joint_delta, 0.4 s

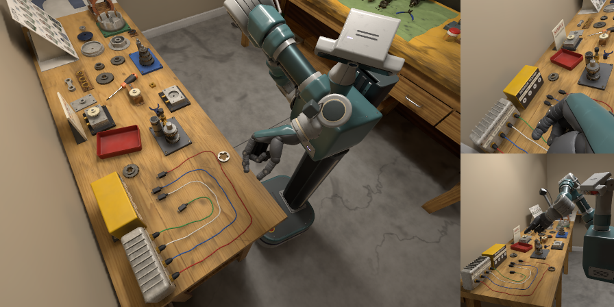R joints 145 6 -90 118 -85 96 13, 378 131 343, 63 48 -61, 47 -86 -20, 12, tips 16 27 124, 16 64 124, 6 43 74, -10 41 66, -21 39 60. Torso joints 657. Base. Camera 551 349 849, -24 -48 -85, -91 40 3

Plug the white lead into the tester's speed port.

R450500383545458518579503t500499500i499504501m500500500r500499500l500500500 B500500500
